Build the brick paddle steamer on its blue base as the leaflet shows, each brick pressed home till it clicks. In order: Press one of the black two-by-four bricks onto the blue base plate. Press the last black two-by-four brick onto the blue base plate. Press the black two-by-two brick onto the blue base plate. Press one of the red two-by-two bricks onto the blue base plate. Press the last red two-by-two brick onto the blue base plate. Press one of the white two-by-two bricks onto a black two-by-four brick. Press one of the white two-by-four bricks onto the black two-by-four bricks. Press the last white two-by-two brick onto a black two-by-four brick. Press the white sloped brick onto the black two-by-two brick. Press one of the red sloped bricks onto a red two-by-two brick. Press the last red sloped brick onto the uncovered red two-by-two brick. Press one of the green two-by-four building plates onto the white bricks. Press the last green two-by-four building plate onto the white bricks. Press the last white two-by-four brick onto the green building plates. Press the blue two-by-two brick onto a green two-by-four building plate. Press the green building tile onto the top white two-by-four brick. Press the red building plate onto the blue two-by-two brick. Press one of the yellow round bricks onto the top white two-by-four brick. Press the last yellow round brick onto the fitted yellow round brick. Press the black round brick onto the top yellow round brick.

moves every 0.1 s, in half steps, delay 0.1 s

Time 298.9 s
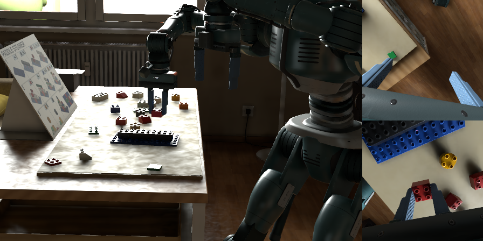C514 R487614704501600501403501522030e509547777 L524568601499600500561501421110e587531564

R476496395499488502500
R476496395499488502500
R476498399499490502500e445502406
R478502407500492500500e457500414
R485508434500494500500
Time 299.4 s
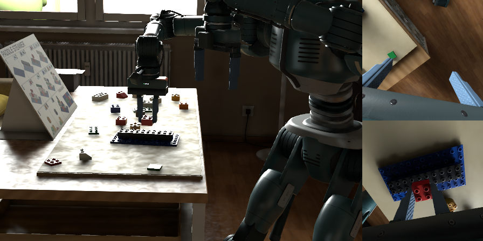C514 R481613676501600501401501513030e490550753 L524568601499600500561501421110e587531564

R491516461500496500500
R495512484
R500506496
hold
hold
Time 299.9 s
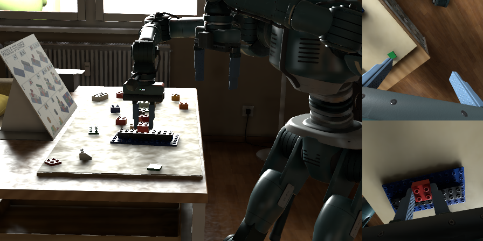C514 R479615668501600501401501510030e486551742 L524568601499600500561501421110e587531564

R501514503
R501528503498498499500
R502534501
R502532501500500500500
R500522500
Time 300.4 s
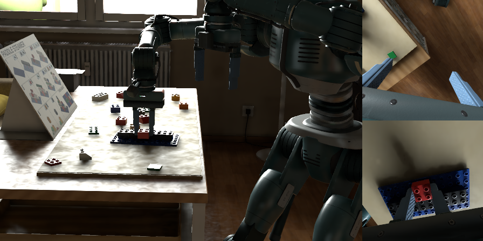C514 R480621669501600500400501509030e486553743 L524568601499600500561501421110e587531564

hold
R500504500
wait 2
R499502502
R497502505
R499502506
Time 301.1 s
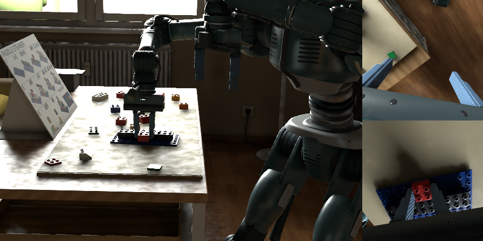C514 R480622669501600500400501510030e486554742 L524568601499600500561501421110e587531564

hold
R502504501
R500508500
R500514500
R500522500500500500500
R501526498497500501500
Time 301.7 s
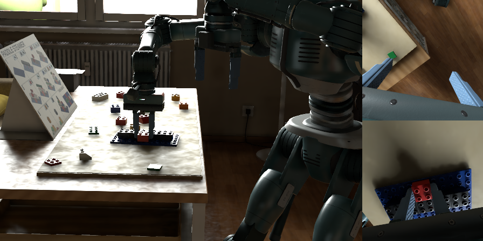C514 R479622669501600500400501510030e486554743 L525568601499600500561501421110e587531564

R501522498495500502500
R500522500499500502500
R499522502505500503500
R499522502505500498500
R502522501504500493500
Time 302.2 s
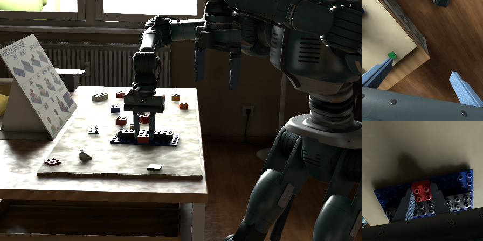C514 R480623669500600499400500510030e487554743 L525568602499600500561501421110e587531564

R502522501503500495500
R500520500501500498500
R500512500500500500500
R500502500
hold
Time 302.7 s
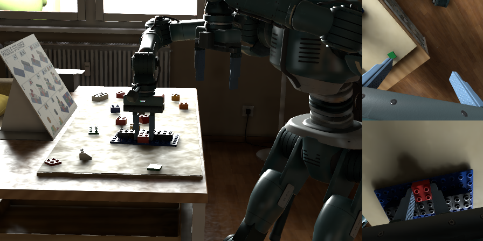C514 R480623669501600500400501510030e486555743 L525568601499600500561501421110e587531564

R500500500
hold
hold
R500500500500500500515
hold
hold
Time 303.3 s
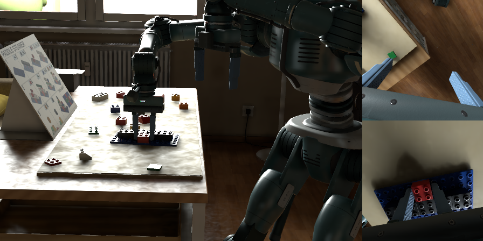C514 R480623669501600500400501510039e487555743 L524568601499600500561501421110e587531564

hold
R500490500
R500472500
R493460517
R479462548
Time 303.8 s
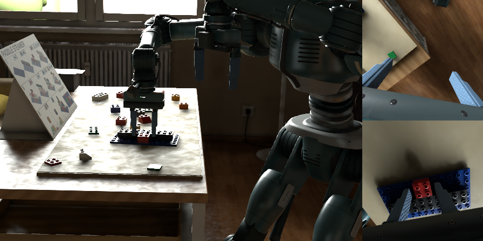C514 R480620670501600500400501510045e487554743 L524568601499600500561501421110e587531564

R469470576
R463484591502498501500
R461494597
R460498599500498500500
R459498600
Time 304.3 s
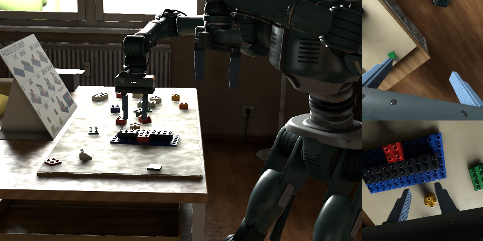C514 R471614691500600500400500509045e494550759 L524568601499600500561501421110e587531564

R459498600
R461500597502498501500
R462504591
R470512575
R480518551
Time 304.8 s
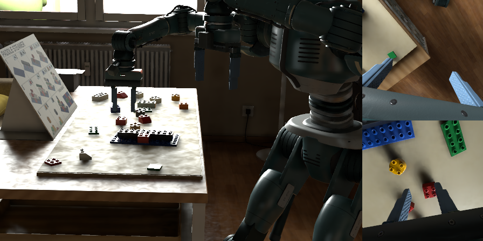C514 R460614716500600500400500507045e505547774 L524568601499600500561501421110e587531564

R488516528
R494510511
hold
hold
hold
R501514498
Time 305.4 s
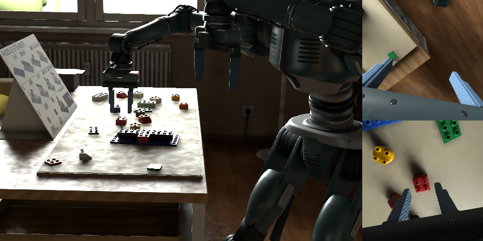C514 R458617722500600500400500507045e507547776 L524568601499600500561501421110e587531564

R504530497
R503536499
R500532500
R500520500
hold
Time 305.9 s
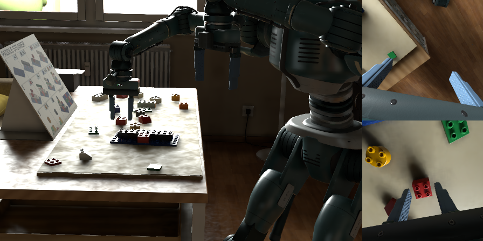C514 R458624721500600500400500507045e506548775 L524568601499600500561501421110e587531564

hold
hold
R500500500500500500460
R500500500500500500460
R500500500500500500460
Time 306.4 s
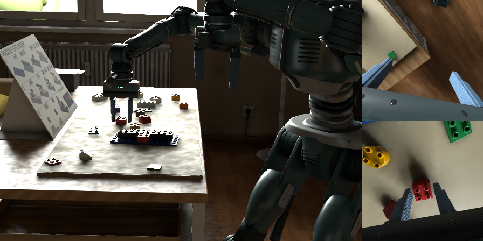C514 R458625721500600500400500507036e506548775 L524568601499600500561501421110e587531564

hold
hold
hold
R500490500
R500472500
R498460499
